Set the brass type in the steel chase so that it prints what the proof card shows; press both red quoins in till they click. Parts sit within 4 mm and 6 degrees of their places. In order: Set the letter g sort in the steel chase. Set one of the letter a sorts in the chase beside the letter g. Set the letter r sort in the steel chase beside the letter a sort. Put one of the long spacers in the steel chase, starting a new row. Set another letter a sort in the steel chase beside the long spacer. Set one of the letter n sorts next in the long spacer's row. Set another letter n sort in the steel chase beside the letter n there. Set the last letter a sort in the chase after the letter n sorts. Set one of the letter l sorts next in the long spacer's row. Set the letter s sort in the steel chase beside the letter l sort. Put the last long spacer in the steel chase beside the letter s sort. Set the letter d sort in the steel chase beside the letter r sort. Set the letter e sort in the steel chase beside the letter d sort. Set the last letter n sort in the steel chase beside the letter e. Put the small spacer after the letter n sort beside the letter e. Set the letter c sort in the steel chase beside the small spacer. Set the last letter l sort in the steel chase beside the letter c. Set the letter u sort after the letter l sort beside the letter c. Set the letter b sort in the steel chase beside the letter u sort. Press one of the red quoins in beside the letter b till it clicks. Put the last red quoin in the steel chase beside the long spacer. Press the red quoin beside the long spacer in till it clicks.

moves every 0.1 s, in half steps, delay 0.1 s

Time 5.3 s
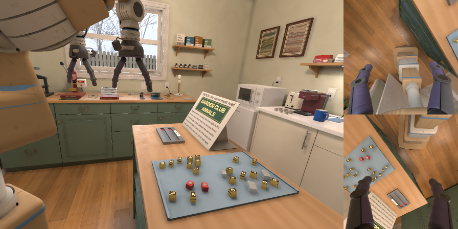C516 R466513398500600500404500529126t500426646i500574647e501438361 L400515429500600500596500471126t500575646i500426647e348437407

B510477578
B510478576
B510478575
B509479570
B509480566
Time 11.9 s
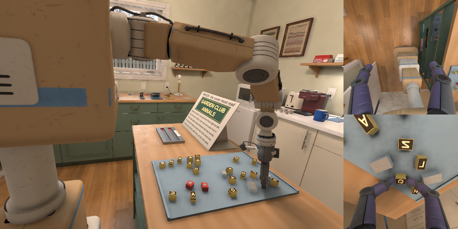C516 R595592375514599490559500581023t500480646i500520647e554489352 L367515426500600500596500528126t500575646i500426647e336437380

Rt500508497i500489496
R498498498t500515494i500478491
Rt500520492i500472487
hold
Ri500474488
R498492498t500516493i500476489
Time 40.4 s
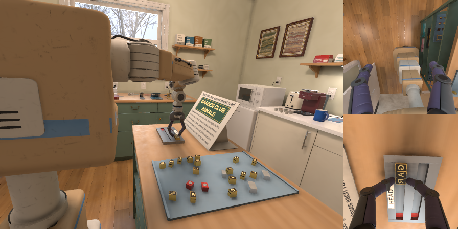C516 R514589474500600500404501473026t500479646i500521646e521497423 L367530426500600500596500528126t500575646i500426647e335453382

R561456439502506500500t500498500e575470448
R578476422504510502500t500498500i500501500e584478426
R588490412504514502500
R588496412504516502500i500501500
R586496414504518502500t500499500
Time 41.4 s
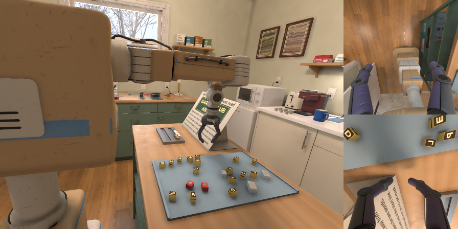C516 R561582431500600510400500500033t500475646i500524646e554496373 L367530426500600500596500528126t500575646i500426647e335453382

R590496412504518500500e506486430
R588496414506516498500e503488436
R588496414506516498500
R590496412506518498500
R588496414506516498500
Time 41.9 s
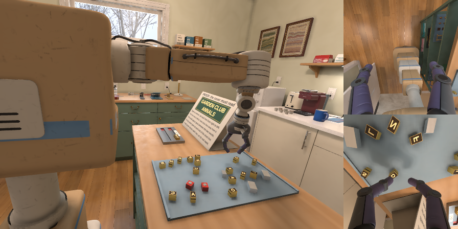C516 R584582410501599514401499515033t500475646i500524646e555494356 L367530426500600500596500528126t500575646i500426647e335453382

R584500416504514498500
R574502426502510498500
R555506445
R533510467
R516506482
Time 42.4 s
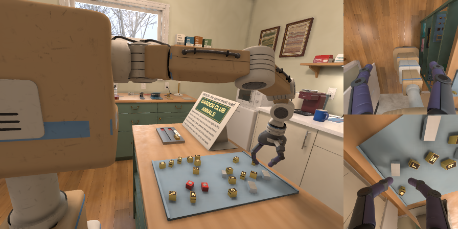C516 R604584391503599517403499523033t500475646i500524646e555494357 L367530426500600500596500529126t500575646i500426647e335453382

hold
hold
hold
hold
hold
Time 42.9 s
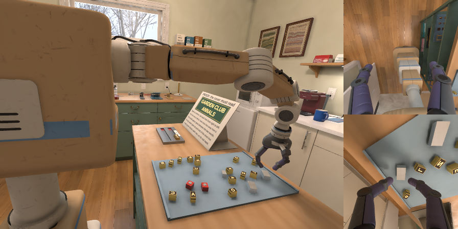C516 R605585390504599516403500524033t500475646i500524646e555494357 L367530426500600500596500528126t500575646i500426647e335453382

R496496502
hold
hold
hold
R498510496
R498522494
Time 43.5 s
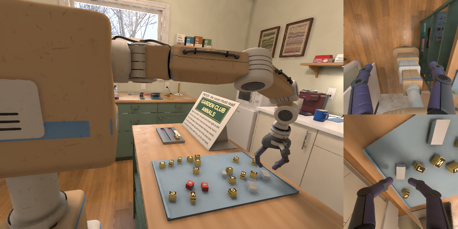C516 R605585390504599516403500523033t500475646i500524646e555495358 L367530426500600500596500528126t500575646i500426647e335453382

R498524496
R498524498t500504500i500496500
R498518498
R496510496t500504500
Rt500504500i500496500
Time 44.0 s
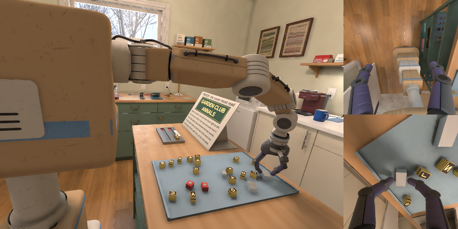C516 R605592390504599516403500523026t500478646i500521646e555499359 L367530426500600500596500528126t500575646i500426647e335453382

R498498496t500502500i500499500
Rt500508497i500488496
Rt500517492i500474488
Rt500525488i500463480
R496496498i500466482
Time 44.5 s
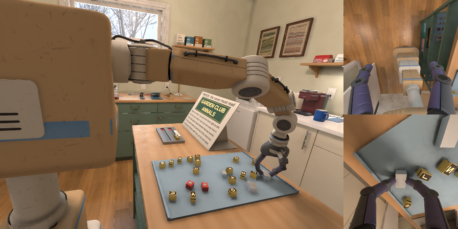C516 R605593390504599516403500523018t500482645i500517645e555499359 L367530426500600500596500529126t500575646i500426647e335453382

hold
R496492498t500522490i500468484
R496474496t500521490i500469484
R492454500t500520491i500470485
R468444519
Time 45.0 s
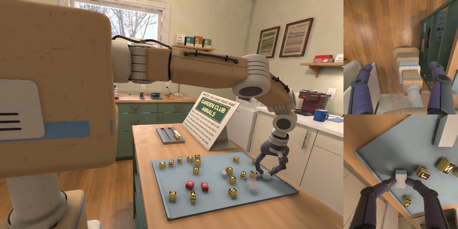C516 R605589390504599516403500524017t500483645i500517645e555496357 L367530426500600500596500528126t500575646i500426647e335453382

R443444539502496500500i500471485e497478464
R421462556502490500500e495494472
R405484566500486502500e500508492
R402494572500484502500t500519492i500471486e502508510
R400496574500484502500e505508524
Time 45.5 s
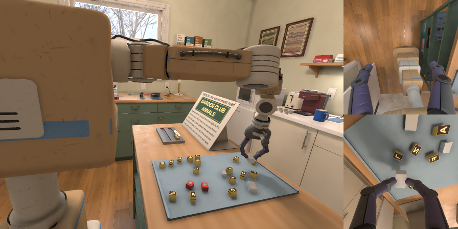C516 R586580404503599517401501516018t500483645i500517645e555494351 L367530426500600500596500529126t500575646i500426647e335453382

R400498572500484502500
R401496570502484502500i500472486
R399496570502482502500
R399496570500482502500
R401496570500484502500
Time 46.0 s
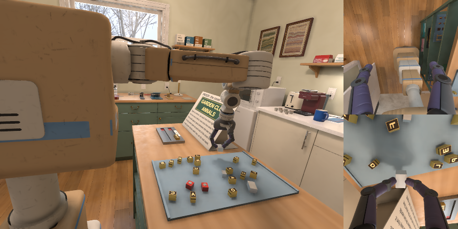C516 R559580424501599517400501500018t500483645i500517645e555495363 L367530426500600500596500529126t500575646i500426647e336454382

R400496572502484502500
R400496572502482502500
R403496570500482500500t500518492i500473487
R399496570500482500500
R401496568502484502500e464498595
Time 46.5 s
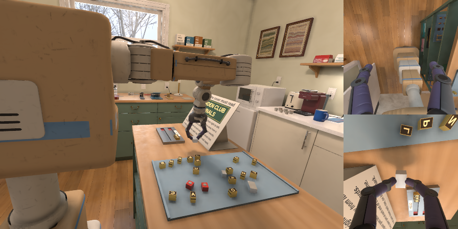C516 R532580445498599517401500484018t500483645i500517645e550495388 L367530426500600500596500528126t500575646i500426647e335454381

R400496572502484502500e454496597
R403500570500486500500e442496597
R413512562500492500500e440500583
R425526552502496500500e442510571
R457536529
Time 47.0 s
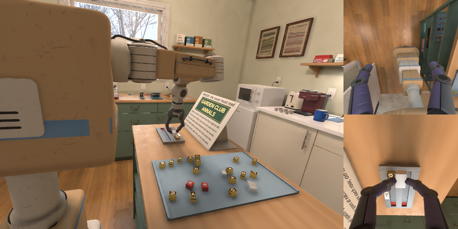C516 R506583464495599516404500473018t500483645i500517645e535495412 L367530426500600500596500529126t500575646i500426647e335453381

R486534506
R500520496
hold
hold
R498496498
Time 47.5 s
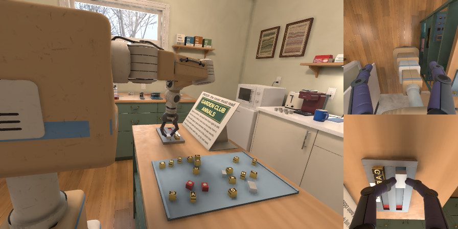C516 R503589466495598517404500472018t500483645i500517645e533498414 L367530426500600500596500528126t500575646i500426647e335453381

hold
R500500496
R502502494
R502504494498500500500
R500504494
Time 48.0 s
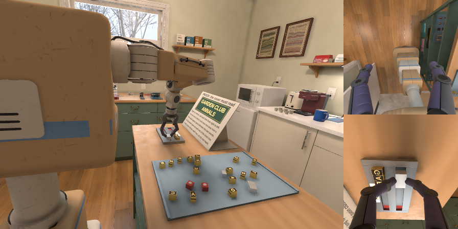C516 R503590466495598517404500472018t500483645i500517645e533498414 L367530426500600500596500529126t500575646i500426647e335453381

R498506494
R500506494
R500504494
R500500494
hold
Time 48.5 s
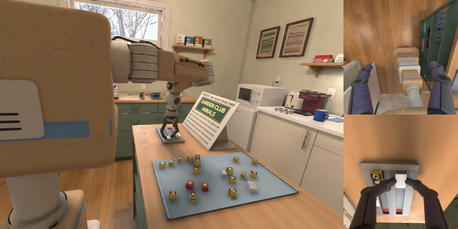C516 R503592465495599516404500472018t500483645i500517645e534499413 L367530426500600500596500528126t500575646i500426647e335453381

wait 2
Rt500510497i500485495
R498500496t500499500i500499500
R498498496t500498500i500502500
R500494496t500496500i500504500
R500476496t500497500
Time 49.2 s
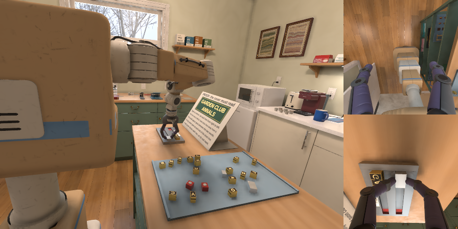C516 R503592465495599516404500472022t500480645i500519646e534499413 L367530426500600500596500528126t500575646i500426647e336453381

R502456492
R521450464500502500500t500498500i500502500
R545454435498504498500t500498501i500503501
R562470413496508498500t500498501
R568490405494512500500
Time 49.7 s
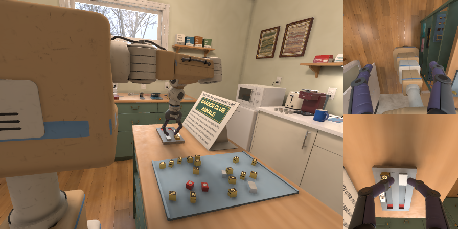C516 R510582456496599516403500474030t500477646i500523646e544496401 L367530426500600500596500529126t500575646i500426647e335453381

R570496400492512500500t500499500
R570496400492512498500i500501500
R570498400492514498500
R568498401492514498500
R568498401492512500500
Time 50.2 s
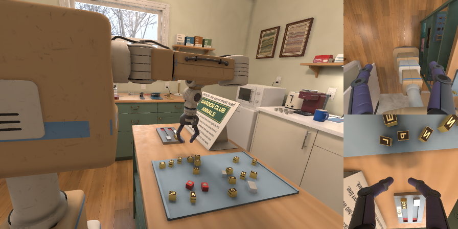C516 R530582429498599510401500487032t500475646i500524647e554495374 L367530426500600500596500529126t500575646i500426647e335454381

R570498400492512500500e506474412
R570496400492514498500
R572496400492514498500
R572498400494514500500
R568498403494512500500e486486424
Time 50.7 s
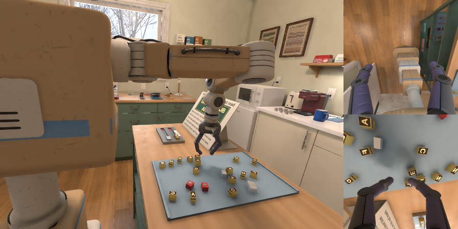C516 R552582399499600503400499501033t500475646i500525647e554488349 L367530426500600500596500529126t500575646i500426647e335453382

R564498409494508498500e485492438
R558500419496506498500
R545504435
R527506459
R512504480
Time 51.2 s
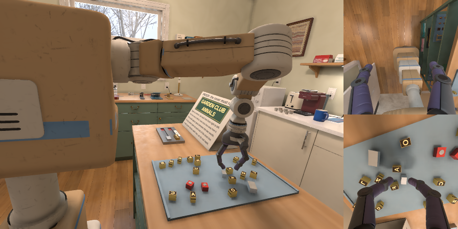C516 R565583381500600500400500505033t500475646i500525647e550486336 L367530426500600500596500529126t500575646i500426647e336453382

R502500492
hold
hold
R500512496
R500526496
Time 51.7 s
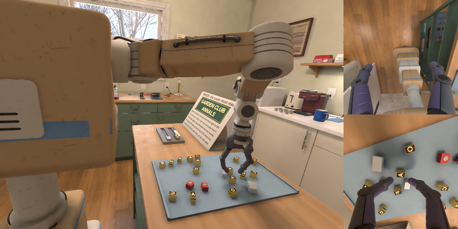C516 R566585379500600500400500505033t500475646i500525647e550487336 L367530426500600500596500528126t500575646i500426647e336453382

R500528496
R498526498t500505500i500495500
R498518498
R498510498i500495500
Rt500501500i500499500
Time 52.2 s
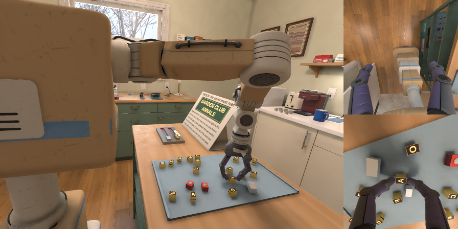C516 R566592379500600500400500505024t500480646i500520647e551490338 L367530426500600500596500528126t500575646i500426647e335453382

R498500498t500507498i500489496
Rt500516494i500477490
Rt500522490i500468484
Ri500471486
Rt500520491
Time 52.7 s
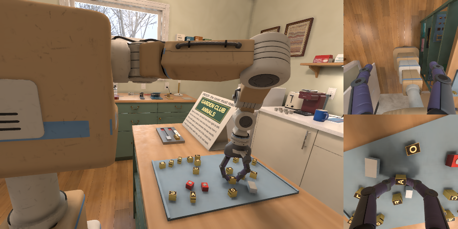C516 R566593379500600500400500505018t500483645i500517645e551490338 L367530426500600500596500529126t500575646i500426647e336453382

R500492496t500518492i500474488
R500472496e498492496
R494454502e496486492
R477444527t500517493i500475489
R459444557500498500500
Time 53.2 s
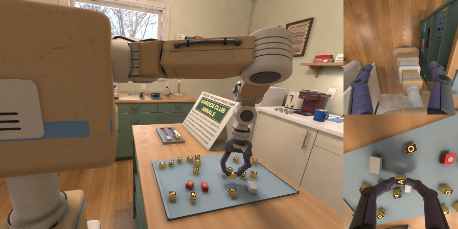C516 R563583383501600500400501505018t500482645i500517646e551487337 L367530426500600500596500529126t500575646i500426647e336454382

R444462581500494500500
R432484595500490500500e522498588
R428496598500488502500e518504602
R428498598500488502500i500476489e512524604
R426496600500488500500e504532610
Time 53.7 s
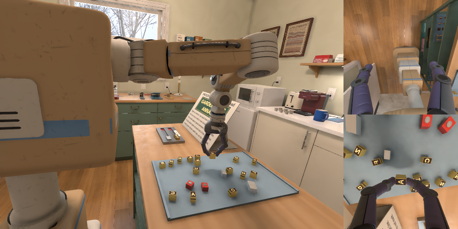C516 R547580407500600500400500496018t500482645i500517646e555488360 L367530426500600500596500528126t500575646i500426647e335453382

R430494598502488500500t500516493e494526608
R428496600502486500500
R428496600502488500500
R428496598502488500500
R426496602502488500500
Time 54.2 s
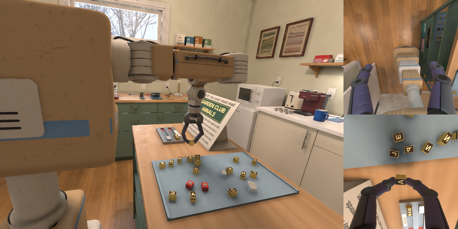C516 R527580435500600500401500484018t500482645i500517646e549495390 L367530426500600500596500529126t500575646i500426647e335453382

R430498598502488500500e442514609
R428498596500488500500e430494606
R428494598502488500500e420482602
R428498598502490498500e406476596
R436512589502492498500e400482584
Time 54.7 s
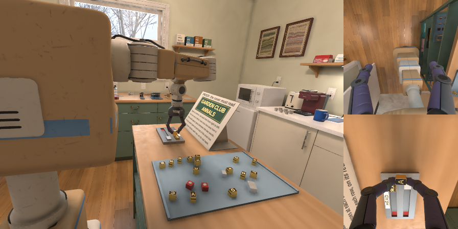C516 R508581463500600500403500474018t500482645i500517646e529493418 L367530426500600500596500529126t500575646i500426647e335453382

R448526577504496498500e405502566
R469534543
R490538510
R500524496
hold
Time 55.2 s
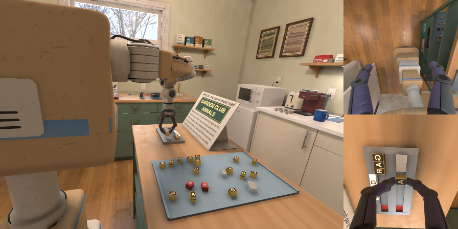C516 R501589474501600501404501472018t500482645i500517646e516496426 L367530426500600500596500529126t500575646i500426647e335453382

hold
hold
hold
hold
R500496492
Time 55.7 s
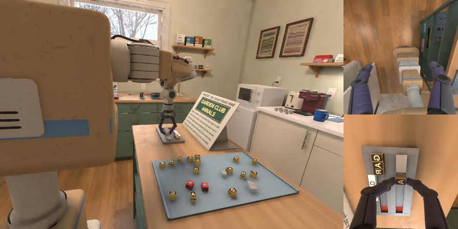C516 R500589474501600501404501472018t500482645i500517646e516496426 L367530426500600500596500529126t500575646i500426647e335453382

hold
R500496496
hold
hold
R500498494500500502500
R502502492498500502500
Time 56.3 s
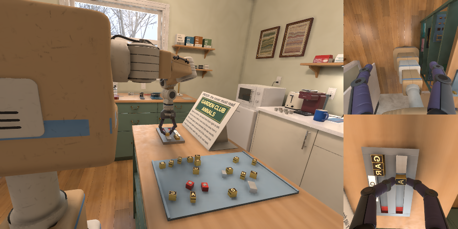C516 R501589473500600501404500472018t500482645i500517646e517496426 L367530426500600500596500528126t500575646i500426647e335453382

R500504492
R498504494
R498504494
R500504494
R500502492
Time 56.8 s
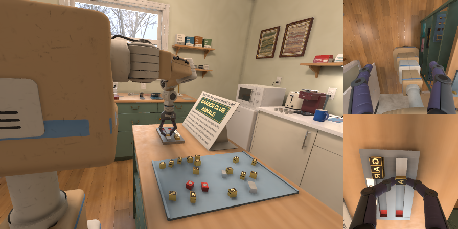C516 R501592473500600500404500472018t500482645i500517646e516498426 L367530426500600500596500528126t500575646i500426647e335453382

R500500492
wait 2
R500498494t500513495i500481493
Rt500504499i500493498
Rt500499500i500501500
R500492496t500497500i500503500
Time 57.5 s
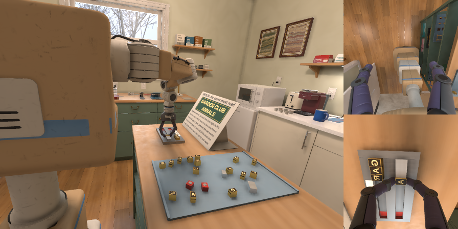C516 R501592472500600500404500472021t500481645i500519646e517498426 L367530426500600500596500529126t500575646i500426647e335453382

R500476496t500496500i500504500
R500456490500498500500
R507450458500488500500i500502500
R516456422500478500500t500498500i500502500
R524470397500460500500i500502500
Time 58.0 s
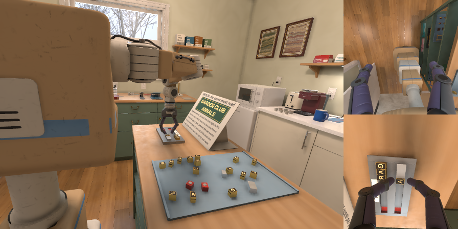C516 R503583464500600501407500464028t500477645i500522646e527493419 L367530426500600500596500528126t500575646i500426647e335453382

R528486385498442500500t500498500i500502500
R527496379498430500500
R527498381498428500500
R527498381498430500500
R527498383498434500500
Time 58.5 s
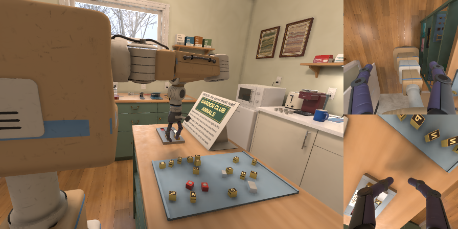C516 R511582433500600501444501417032t500475645i500524646e546494397 L367530426500600500596500528126t500575646i500426647e335453382

R526500385498444500500
R522502400498462500500
R516504424496480500500
R509506454
R503504476
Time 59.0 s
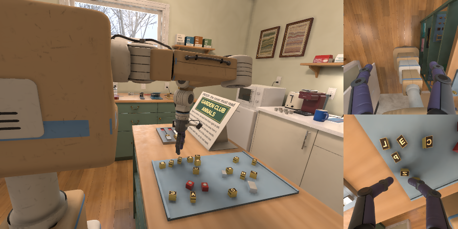C516 R517583410500600500472500404032t500475645i500524646e554496377 L367530426500600500596500528126t500575646i500426647e335453382

R500500492
hold
hold
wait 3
R500496500
hold
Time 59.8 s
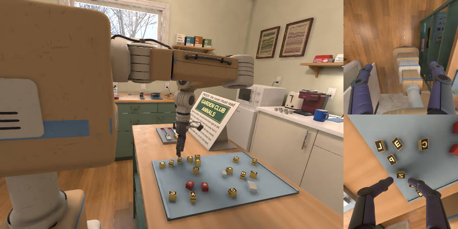C516 R517584409500600500472500404032t500475645i500524646e554496377 L367530426500600500596500528126t500575646i500426647e335453382

hold
R498498498
hold
R498506496
R496520494
R496528496
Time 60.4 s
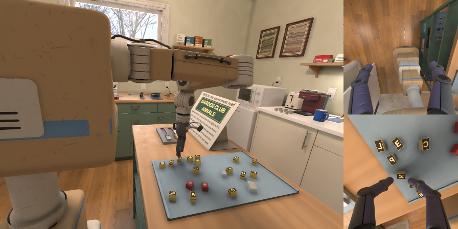C516 R517586409500600499472500404032t500475645i500524646e554496378 L367530426500600500596500529126t500575646i500426647e335453382

R498528496
R498522496t500504500i500496500
R498514498
R498508498i500496500
Rt500504500i500496500
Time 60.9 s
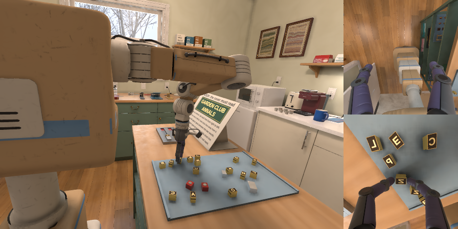C516 R517593409500600499472499404025t500479645i500521646e553496380 L367530426500600500596500528126t500575646i500426647e335453382

Rt500499500i500500501
Rt500508498i500488496
Rt500518493i500473488
Rt500527487i500462478
Rt500524488i500466481
R498486498t500521490i500469484
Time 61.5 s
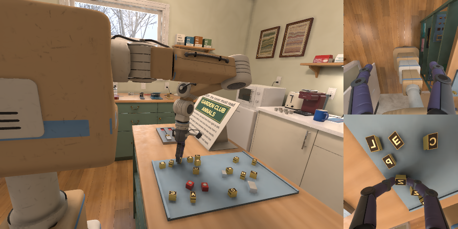C516 R517593409500600500472500404017t500483645i500517646e553496380 L367530426500600500596500529126t500575646i500426647e335453382

R498466498t500519492i500471486
R494448514502502500500t500518492i500472487
R487440542500508500500i500473487
R480450574500522500500t500517493i500474488
R472472601500540500500
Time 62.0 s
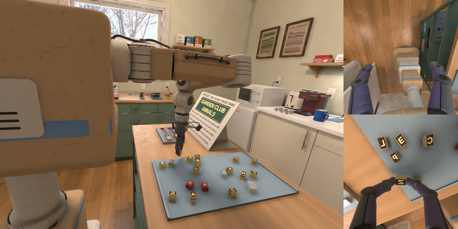C516 R515582415500600500468500405018t500483645i500517646e552495385 L367530426500600500596500529126t500575646i500426647e335453382

R468488613500556498500i500475488
R468494613500562498500i500475489
R468496611502566500500t500516493e440488591 Le504502502
R470498609502566500500e434474583
R472496613502564498500e422476586
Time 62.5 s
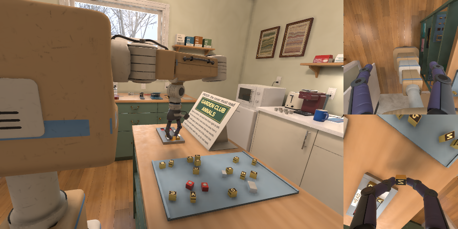C516 R507580446500600499422499437018t500482645i500517646e536492411 L367530426500600500596500529126t500575646i500426647e335453382

R472496615504556498500t500516494i500476490e412488578
R472506607504542498500
R476520597504526498500
R481532566502512498500t500515494i500477490
R493538528t500514494i500479491
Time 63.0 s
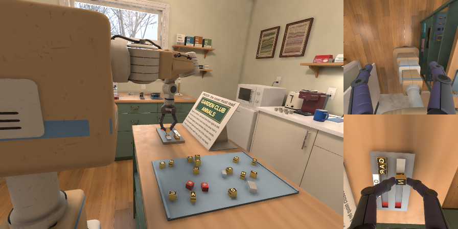C516 R500584475500600499404500472018t500482645i500517646e512494428 L367530426500600500596500529126t500575646i500426647e335453382

R500530504t500513495i500480492
R502512496i500481492
hold
R500496496502500500500t500512495
Ri500482493
